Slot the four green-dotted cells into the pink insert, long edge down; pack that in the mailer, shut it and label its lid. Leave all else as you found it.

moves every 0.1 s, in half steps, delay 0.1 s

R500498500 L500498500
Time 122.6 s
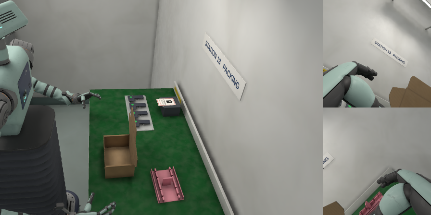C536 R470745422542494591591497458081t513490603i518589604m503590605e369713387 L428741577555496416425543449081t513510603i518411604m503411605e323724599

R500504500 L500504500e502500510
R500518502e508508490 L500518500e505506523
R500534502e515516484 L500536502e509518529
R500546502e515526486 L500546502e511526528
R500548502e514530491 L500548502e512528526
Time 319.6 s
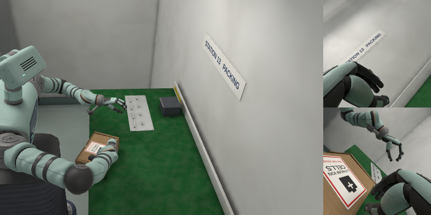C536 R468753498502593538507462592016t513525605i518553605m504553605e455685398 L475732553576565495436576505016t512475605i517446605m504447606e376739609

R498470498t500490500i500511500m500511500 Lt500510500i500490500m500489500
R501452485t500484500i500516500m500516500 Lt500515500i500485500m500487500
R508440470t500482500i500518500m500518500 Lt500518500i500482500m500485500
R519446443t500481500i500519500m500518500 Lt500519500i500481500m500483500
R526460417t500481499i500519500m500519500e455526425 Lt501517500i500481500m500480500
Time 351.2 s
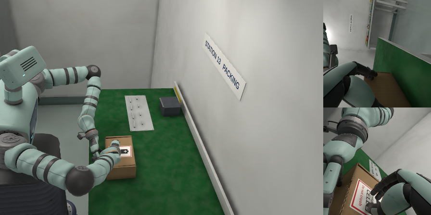C536 R472755498504593538508462592015t513526604i518553605m504553605e455687398 L458765495559580488490522597081t513510603i518412605m504410605e428699588

R475502499
R482502500t502493502
R487502498
R492502500
hold
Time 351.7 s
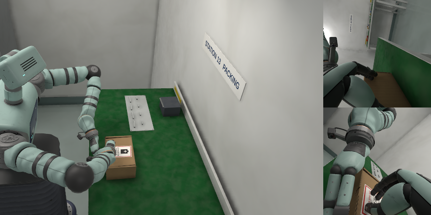C536 R467755497504593537508462592016t513525605i518553605m504553605e455684399 L458765495559580488490522597081t513510603i518412605m504410605e428699588

hold
R496492503t502490501i500503500m500503501 L489492498
R498480502t502483500i500508500m500509500 L482482500
R500464500t500480498i500514500m500514500 L479466508
R499454494t498486499i500517500m500517500 L477448519e487452519
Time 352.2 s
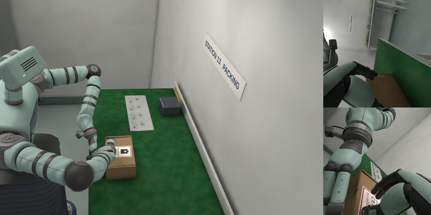C536 R467752498504593537508462592031t515514606i518558605m504558605e455682399 L455763495559580488490522597081t513510603i518412605m504410605e428698588

R506452476t498488499i500518500m500517500 L483438530e477436529
R516454458t498488500i500517500m500518500 L492436540500500502500e464432536
R523462442t499486499i500514500m500518500 L498438553499502504500e446432547
R527470431i500509500 L505446566496504509500e430436557
R531472429i500507499 L512460583494504513500e421446554
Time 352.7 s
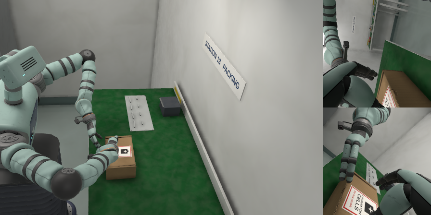C536 R471741487504593537508462592079t512493604i518584606m504585606e448679388 L453747507557581487491522597081t513510603i518412605m504410605e420681597

R531472431i500504499m500503500 L517474595493506518500
R528474433 L520480600494508520500
R528476435 L522482600494508520500
R525476442 L521482594493506518500
R519480453 L518486582495506515500
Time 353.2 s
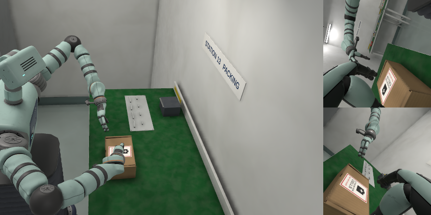C536 R480734468504593538508462592081t512490603i518589604m504590605e437683375 L457741532542588478493528596081t513510603i518412605m504410605e399668608

R512488467 L514490558496504513500
R508492480 L507494537500502508500
R502494491 L502496518
hold
L498498500
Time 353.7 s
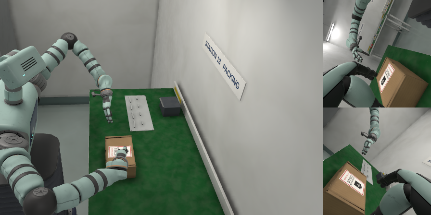C536 R483732462504593537508462592081t512490603i518589604m504590605e434682372 L460739543534590475493529595081t513510603i518412605m504410605e394665609

hold
hold
hold
hold
hold
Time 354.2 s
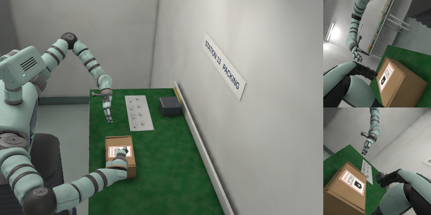C536 R483732462504593537508462592081t512490603i518589604m504590605e434682372 L460739543534590475493529595081t513510603i518412605m504410605e394665609

hold
hold
hold
hold
hold
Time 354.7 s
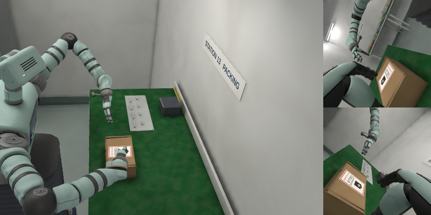C536 R483732462504593537508462592081t512490603i518589604m504590605e434682372 L460739543534590475493529595081t513510603i518412605m504410605e394665609

done
